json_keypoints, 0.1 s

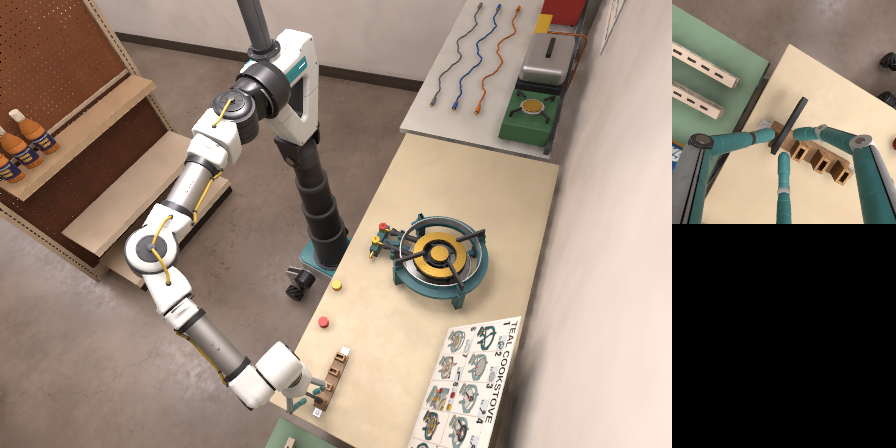R 403 -614 98, 0 0 -100, -13 99 0, 26, tips 0 -20 200, 17 9 199, -17 10 199. Base. Camera 724 -667 1222, -41 41 -82, 83 54 -14
{"arm": {"points": [403.0, -613.4, 218.1, 405.7, -636.6, 98.2, 399.8, -590.6, 98.1], "thumb": [0.0, -19.8, 199.5], "index": [17.1, 9.3, 199.2], "middle": [-16.8, 9.6, 199.3]}, "base": [0.0, 0.0, 0.000]}

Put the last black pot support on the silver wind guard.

{"arm": {"points": [403.3, -612.1, 200.3, 405.6, -635.2, 80.3, 400.3, -589.2, 80.3], "thumb": [0.0, -19.7, 198.8], "index": [17.2, 9.3, 199.1], "middle": [-16.3, 9.9, 199.2]}, "base": [0.1, 0.0, 0.000]}
